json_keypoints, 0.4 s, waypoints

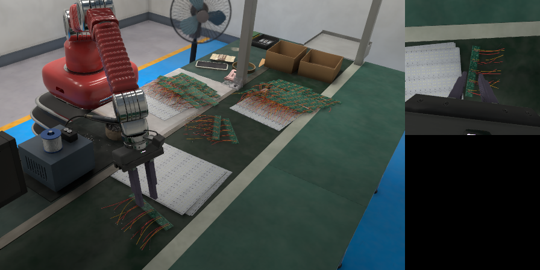R 723 -410 37, 22 -4 -98, -20 -98 -1, 36. Camera 1272 -1019 789, -45 71 -55, 82 57 7
{"arm": {"points": [696.8, -405.5, 154.4, 728.6, -382.7, 37.5, 717.3, -437.6, 37.2]}}

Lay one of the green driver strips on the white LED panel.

{"arm": {"points": [700.3, -404.3, 128.4, 732.3, -381.6, 11.6, 721.0, -436.5, 11.3]}}
